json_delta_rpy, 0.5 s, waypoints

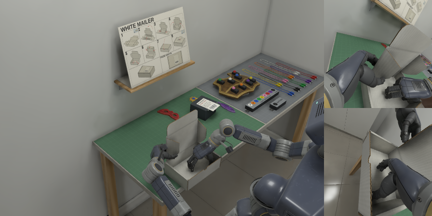R 527 51 778, 2 1 -100, 38 92 1, 80, tips 13 -3 124, 24 93 125, 6 91 124, -10 40 65, -21 39 59. L 608 174 886, 1 -89 -46, -100 -1 0, 34, tips 15 -17 125, 24 -67 125, 7 -66 125, -10 -40 66, -22 -39 60. Base. Camera -263 921 1952, 64 -51 -58, -62 -78 1

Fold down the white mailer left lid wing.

{"right": {"position": {"x": -1.6, "y": -1.4, "z": -16.6}, "rotation": {"roll": 0.4, "pitch": 0.5, "yaw": -0.1}, "grip": 0.79, "thumb": {"thumb_x": 2.1, "thumb_y": 4.7, "thumb_z": 0.8}, "index": {"index_x": 0.0, "index_y": 0.5, "index_z": 0.0}, "middle": {"middle_x": 0.6, "middle_y": 0.8, "middle_z": 1.3}, "ring": {"ring_x": -0.1, "ring_y": 0.0, "ring_z": -0.9}, "little": {"little_x": 0.3, "little_y": 0.0, "little_z": 0.2}}, "left": {"position": {"x": 7.7, "y": -1.9, "z": -1.9}, "rotation": {"roll": -0.1, "pitch": 0.0, "yaw": 2.2}, "grip": 0.25, "thumb": {"thumb_x": 0.3, "thumb_y": -0.4, "thumb_z": -0.1}, "index": {"index_x": 0.1, "index_y": 8.0, "index_z": 0.2}, "middle": {"middle_x": 0.0, "middle_y": 9.7, "middle_z": 0.1}, "ring": {"ring_x": 0.2, "ring_y": -0.1, "ring_z": -0.2}, "little": {"little_x": 0.3, "little_y": 0.1, "little_z": -0.8}}, "base": {"forward": 0.1, "left": -0.1, "turn_left": 0.0}}
